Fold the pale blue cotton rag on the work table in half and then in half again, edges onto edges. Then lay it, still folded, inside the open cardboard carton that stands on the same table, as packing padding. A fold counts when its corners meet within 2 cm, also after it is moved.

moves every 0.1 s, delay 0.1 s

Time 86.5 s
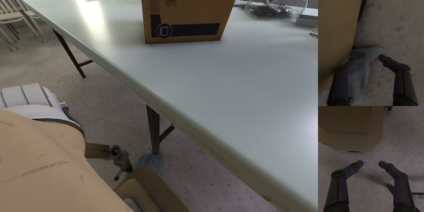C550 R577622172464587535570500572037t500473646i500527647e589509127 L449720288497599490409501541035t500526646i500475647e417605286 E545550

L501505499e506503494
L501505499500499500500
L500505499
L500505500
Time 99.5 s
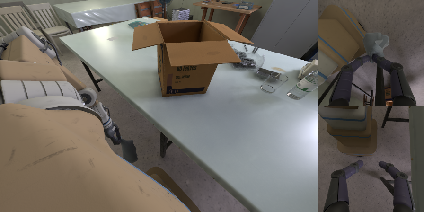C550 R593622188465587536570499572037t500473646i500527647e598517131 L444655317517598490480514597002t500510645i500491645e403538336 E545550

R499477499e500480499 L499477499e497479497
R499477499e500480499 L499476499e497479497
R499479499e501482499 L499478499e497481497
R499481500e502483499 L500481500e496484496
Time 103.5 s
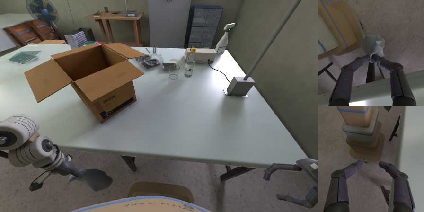C548 R599619265439577484487510599037t500473646i500527647e644542227 L414641279503600495408505540002t500510645i500492645e366557267 E505548

R498495503498496503500e499519512 L506488511497496503500e511484529
R495495503498496502500e499509514 L507488510497495502500e511486525
R494494505499495502500e499501515 L508487508497495501500e512487521
R493494505499495502500e499498515 L509487507496495501500e512489519
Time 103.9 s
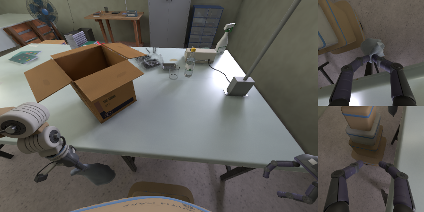C548 R598617267436574479482512598037t500473646i500527647e643546232 L417636283500600492406503534002t500510645i500492645e370551277 E505548

R493493505500496502500e499497515 L510488507496496501500e511490519
R489493506501495501500e499497513 L512487506496495499500e510487515
R478491508505492500500e498498513 L519484502494494495500e507485512
R466490510509490500500e498500512 L523483497492494491500e503483507
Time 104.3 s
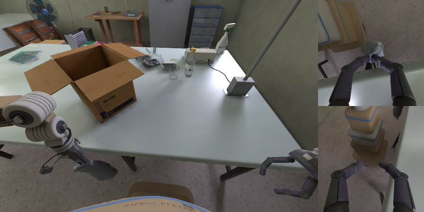C548 R594615269437573475474511596037t500473646i500527647e643545237 L421631286501599486404505527002t500510645i500492645e374546283 E505548

R460491509511490500500e498501510 L524486492492496488500e499487500
R459492508512491500500 L523489488493498487500e495493494
R460492508513492501500 L522491487494498486500e493499492
R460492508513493501500 L522491486494498486500
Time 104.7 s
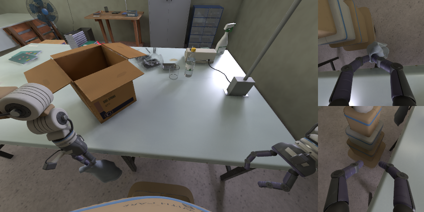C548 R578612273440577477461497592037t500473646i500527647e642545241 L432626282517595476405522521002t500510645i500492645e373542281 E505548

R460492508513493501500 L522491486494498486500i500516493
R461492507512493501500 L521491487494498486500
R467494506510494502500 L518492489495498488500
R476495505508496502500 L514494492497499491500t500489495
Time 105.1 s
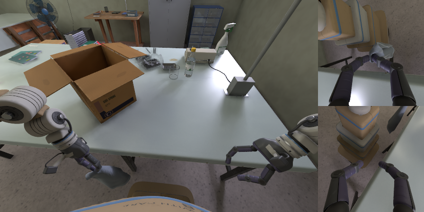C548 R562609277442580485451481585037t500473646i500527647e640547249 L442622277536588469410542515002t500510645i500492645e370543277 E505548

R489497502
L502498498499500498500
hold
hold
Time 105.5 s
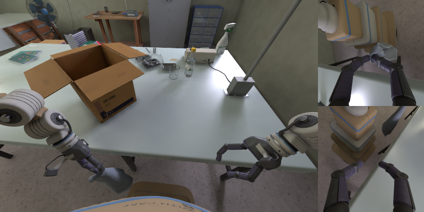C548 R558608278441580488450476583037t500473646i500527647e640548250 L444621276541585467413547514002t500510645i500491645e369544276 E505548

hold
hold
L500499498
hold
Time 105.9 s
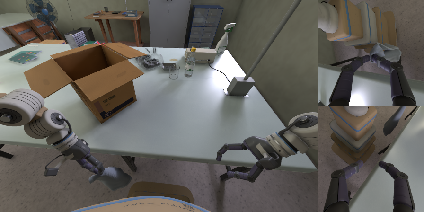C548 R558608278441580488450476583037t500473646i500527647e640548250 L444621276541585467413548514002t500510645i500491645e369544276 E505548

hold
R500500499
hold
R500499499
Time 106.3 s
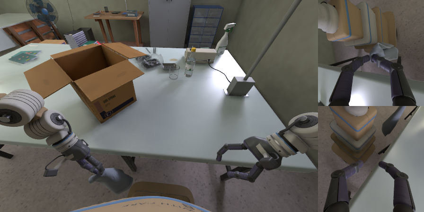C548 R558609278441580488450476583037t500473646i500527647e640548250 L444621275541585467413548514002t500510645i500491645e369544276 E505548

hold
hold
hold
hold
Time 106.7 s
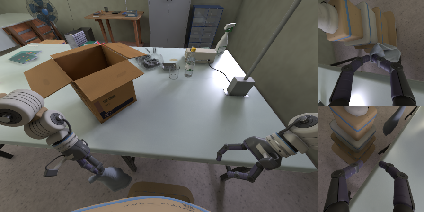C548 R558609278441580488450476583037t500473646i500527647e640548250 L444621275541585467413548514002t500510645i500491645e369544276 E505548

hold
hold
hold
hold
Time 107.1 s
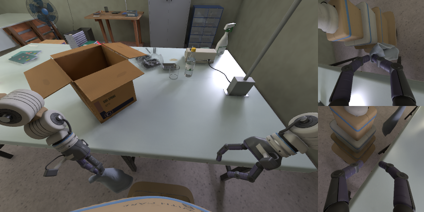C548 R558609278441580488450476583037t500473646i500527647e640548250 L444621275541585467413548514002t500510645i500491645e369544276 E505548

hold
hold
hold
hold
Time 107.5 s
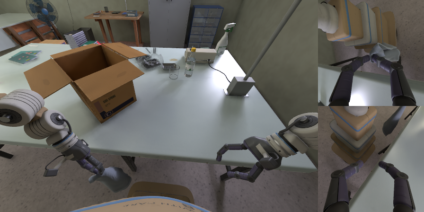C548 R558609278441580488450476583037t500473646i500527647e640548250 L444621275541585467413548514002t500510645i500491645e369544276 E505548

hold
hold
hold
hold
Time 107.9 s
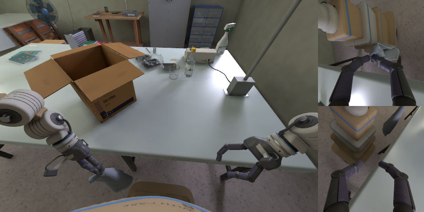C548 R558609278441580488450476583037t500473646i500527647e640548250 L444621275541585467413548514002t500510645i500491645e369544276 E505548

hold
hold
hold
hold
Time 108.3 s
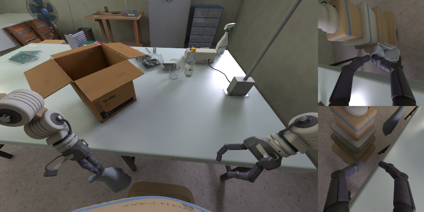C548 R558609278441580488450476583037t500473646i500527647e640548250 L444621275541585467413548514002t500510645i500491645e369544276 E505548

hold
hold
hold
hold
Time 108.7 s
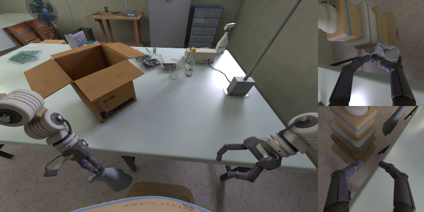C548 R558609278441580488450476583037t500473646i500527647e640548250 L444621275541585467413548514002t500510645i500491645e369544276 E505548

hold
hold
hold
hold
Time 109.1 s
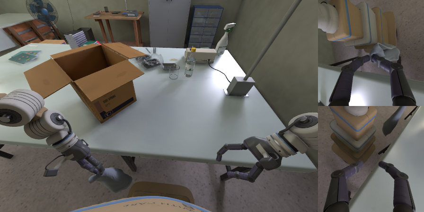C548 R558609278441580488450476583037t500473646i500527647e640548250 L444621275541585467413548514002t500510645i500491645e369544276 E505548

hold
hold
hold
hold
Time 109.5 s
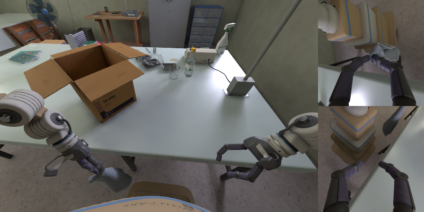C548 R558609278441580488450476583037t500473646i500527647e640548250 L444621275541585467413548514002t500510645i500491645e369544276 E505548

hold
hold
R500499500501499499500t500499500i500501500 L501498500500499501500
R497499506502497498500t500492500i500508500 L506489503501497502500
R494499514504494496500 L512479506501495503500
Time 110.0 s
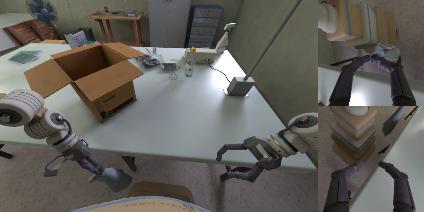C548 R558609278442580488449476582038t500472646i500527647e639548252 L445621276541585467412547513002t500510645i500491645e370543277 E505548

R492500522506492494500 L518470508500492505500
R491501526507490492500 L522465510500490506500
R490501527507489492500e477494540 L523462512500489506500
R489500527508490492500e477487536 L523462512500489506500
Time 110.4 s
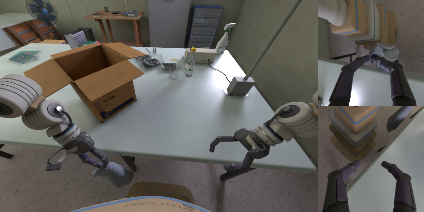C548 R555610288450586487437474573052t500465646i500534647e631547266 L452609280538589473408540503002t500510645i500492645e376536285 E505548

R489500527509490493500e477486532 L524461511499489506500
R490501527509490493500e477484528 L524462510499490506500
R491501527510490494500e478484525 L524462511499490505500
R491501527510489494500e477484523 L524462512499489506500
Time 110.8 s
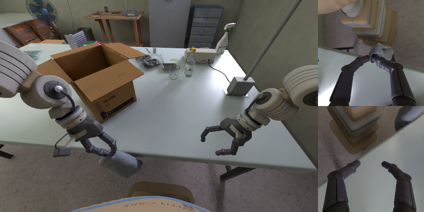C548 R551611299461591491424473560052t500465646i500534647e622541278 L462593285533592478406531489002t500510645i500492645e386524292 E505548

R491500527510489495500e478488521 L524462512498489506500
R491501526511490495500e480492518 L523463512498489505500
R490500526511490495500 L524463512498489505500
R490499524511491496500 L523464513499489505500e531468500
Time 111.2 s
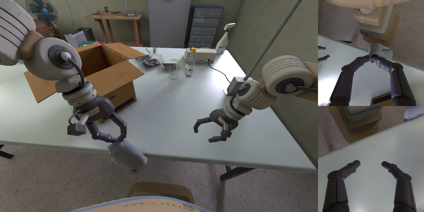C548 R547612311468595499414472543052t500465646i500534647e613537285 L471578291529594480407523473001t500510645i500492645e399512296 E505548

R491496520512491497500 L522469516499488504500e528467496
R491494515513491497500 L522474520500487503500e525471494
R491492510514493497500 L520480523500486501500e523481497
R491489506514494497500 L519485526501486500500e521488500
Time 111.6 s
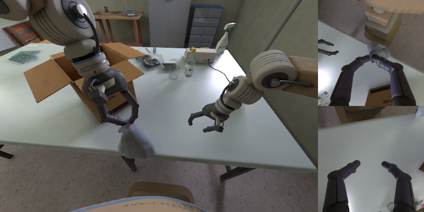C548 R543611319472596511408470527052t500465646i500534647e609535288 L481566299526595483411517457001t500510645i500492645e409500294 E505548

R491487502514494498500 L518489528502485499500
R491486500515494498500 L517492530503485499500
R492485499515495499500 L517493530504485499500
R492485498515495499500 L517493530504484499500
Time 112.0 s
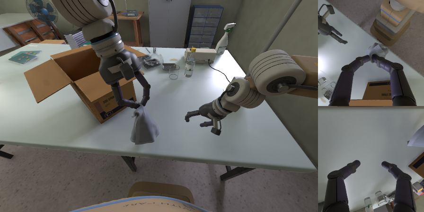C548 R540606321474592528406469512052t500465646i500534647e608532288 L488563311530595491423518439001t500510645i500492645e417498295 E505548

R492485498514495500500 L517493529503484499500
R491485498514495500500 L517493530503484499500
R491485499515495501500 L518493530504484500500
R492486499515495501500 L517493529504485500500
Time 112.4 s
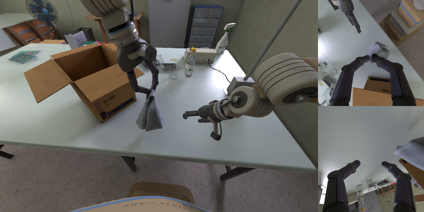C548 R536600322471585545405468499052t500465646i500534647e608531288 L495560324531595501438521424001t500510645i500492645e427498296 E505548

R492486498515495502500 L518493530504485500500
R492486498515495502500 L517493530504484500500
R492486499514496503500 L517493530504484500500i500516492
R492486499513496503500 L517493529503485500500
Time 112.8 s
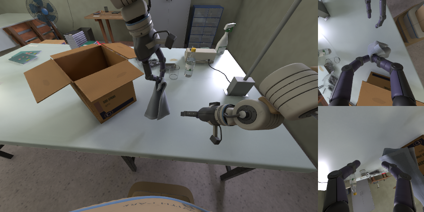C548 R533594322465573559407467485052t500465646i500534647e608531288 L503558338529595512456524414001t500510645i500492645e441497295 E505548

R493488499512496503500 L516494526503486500500
R495490499510496503500 L512495520503489500500
R496493498506498502500 L507497511
L502498503
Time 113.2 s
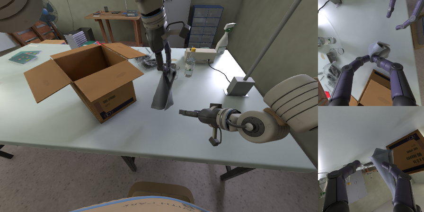C548 R531590322459561568409466475052t500465646i500534647e610535287 L509556348525595520472527408001t500510645i500492645e455499292 E505548

hold
hold
hold
L499499498
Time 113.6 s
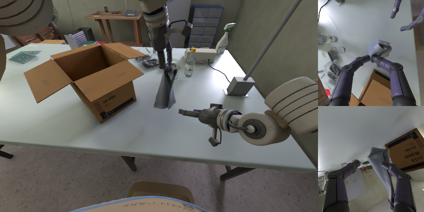C548 R530590322459561568409466475052t500465646i500534647e610534287 L509556349526594521472527408001t500510645i500492645e456499292 E505548

R498498498
R497498498
hold
hold
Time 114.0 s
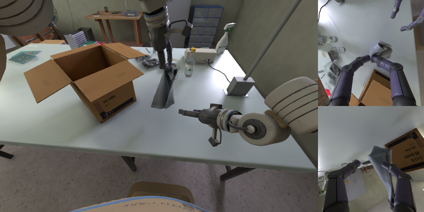C548 R530590322459561568409466475052t500465646i500534647e609534287 L509556349526594521472528408001t500510645i500492645e456499292 E505548

hold
hold
hold
hold
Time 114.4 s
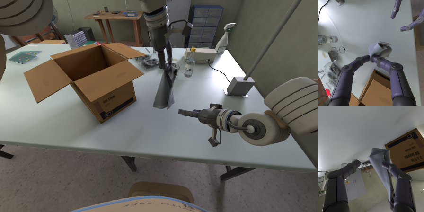C548 R530590322459561568409466475052t500465646i500534647e610534287 L509556349526594521472528408001t500510645i500492645e456499292 E505548

hold
hold
hold
hold
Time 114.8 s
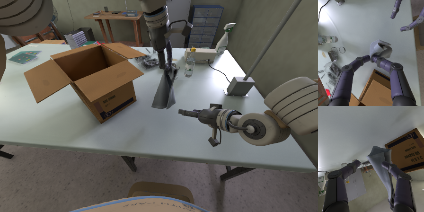C548 R530590322459561568409466475052t500465646i500534647e610534287 L509556349526594521472528408001t500510645i500492645e456499292 E505548

hold
hold
hold
hold
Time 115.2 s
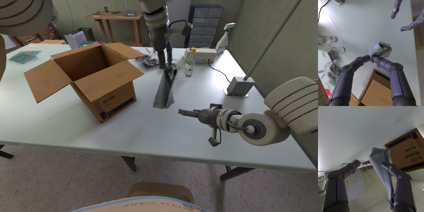C548 R530590322459561568409466475052t500465646i500534647e610534287 L509556349526594521472528408001t500510645i500492645e456499292 E505548

hold
hold
hold
hold
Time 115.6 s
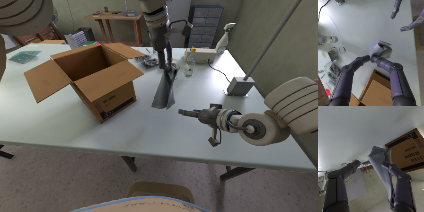C548 R530590322459561568409466475052t500465646i500534647e610534287 L509556349526594521472528408001t500510645i500492645e456499292 E505548

hold
hold
hold
hold
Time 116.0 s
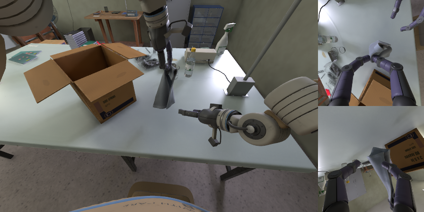C548 R530590322459561568409466475052t500465646i500534647e610534287 L509556349526594521472528408001t500510645i500492645e456499292 E505548

hold
hold
hold
hold
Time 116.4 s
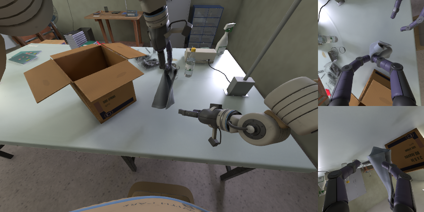C548 R530590322459561568409466475052t500465646i500534647e610534287 L509556349526594521472528408001t500510645i500492645e456499292 E505548

hold
hold
hold
hold
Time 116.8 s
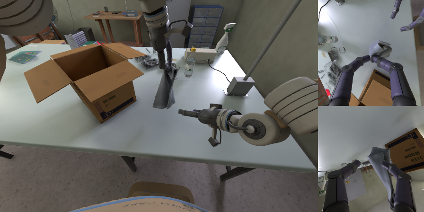C548 R530590322459561568409466475052t500465646i500534647e610534287 L509556349526594521472528408001t500510645i500492645e456499292 E505548

hold
hold
hold
hold
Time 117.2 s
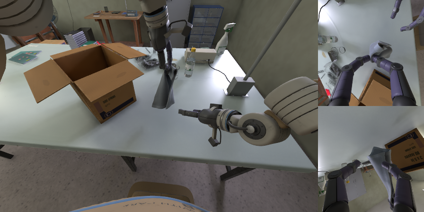C548 R530590322459561568409466475052t500465646i500534647e610534287 L509556349526594521472528408001t500510645i500492645e456499292 E505548

hold
hold
hold
hold
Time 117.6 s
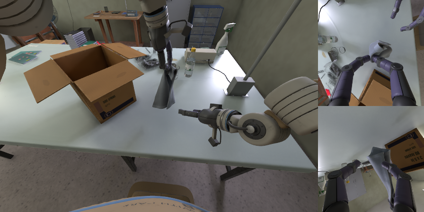C548 R530590322459561568409466475052t500465646i500534647e610534287 L509556349526594521472528408001t500510645i500492645e456499292 E505548

hold
hold
hold
hold
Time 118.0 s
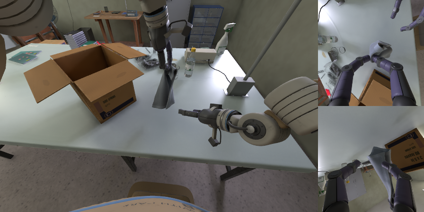C548 R530590322459561568409466475052t500465646i500534647e610534287 L509556349526594521472528408001t500510645i500492645e456499292 E505548

hold
hold
hold
hold
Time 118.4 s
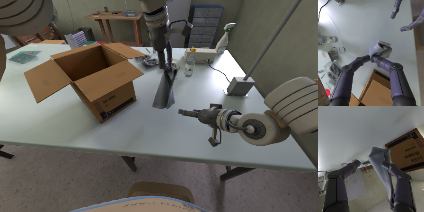C548 R530590322459561568409466475052t500465646i500534647e610534287 L509556349526594521472528408001t500510645i500492645e456499292 E505548

hold
hold
hold
hold
hold
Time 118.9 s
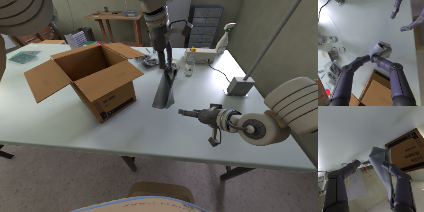C548 R530590322459561568409466475052t500465646i500534647e610534287 L509556349526594521472528408001t500510645i500492645e456499292 E505548

hold
hold
hold
hold
hold
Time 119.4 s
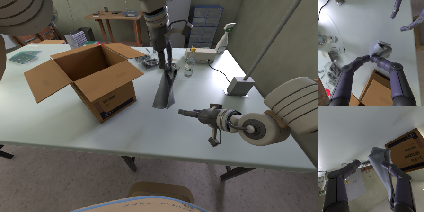C548 R530590322459561568409466475052t500465646i500534647e610534287 L509556349526594521472528408001t500510645i500492645e456499292 E505548

hold
R492495501501500499500i500499500
R485491504501501498500t500504499i500494499e476482511
R478487507501501497500t500501500i500499500e464469514
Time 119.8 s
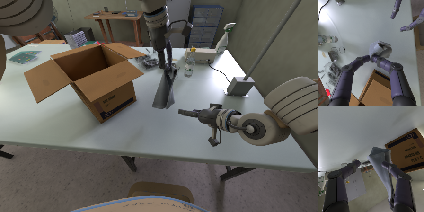C548 R528589323459560568409467475052t500465646i500534647e605531290 L509556349525595521472527408001t500510645i500492645e455499292 E505548

R476485508501502496500t500506499i500492499e461464510
R476484508501502496500t500500501i500501500e462466506
R479486509501502496500i500501500e468472502
R483489511501501497500e480483500
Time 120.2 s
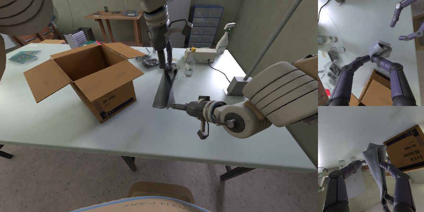C548 R520583327464561570407472477044t500469646i500530646e589516292 L509556349526594520472527408001t500510645i500492645e456499292 E505548

R488492512
R493494511
R497496509
hold
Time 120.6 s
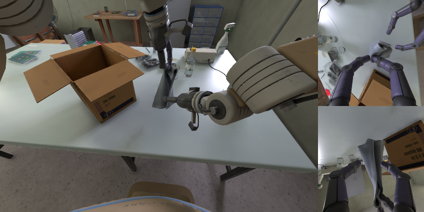C548 R515580332466562571406474477048t500467647i500532646e587515292 L509555349526594520472527408001t500510645i500492645e456499292 E505548

hold
hold
R499499499
hold
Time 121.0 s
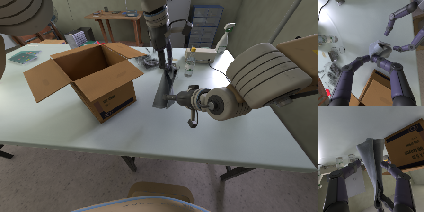C548 R515580333465562571406474477048t500467647i500532646e588515292 L509555349526594521472528408001t500510645i500492645e456499292 E505548

hold
hold
hold
hold
R500498501
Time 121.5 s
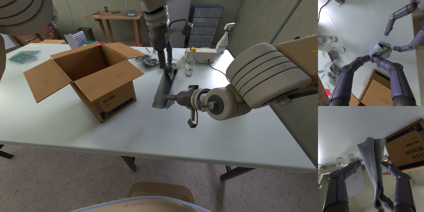C548 R515580333465562571406474477048t500467647i500532646e588515292 L509555349526594521472528408001t500510645i500492645e456499292 E505548

R501499505500500499500
R501499509
R502499511
R504499510500501500500
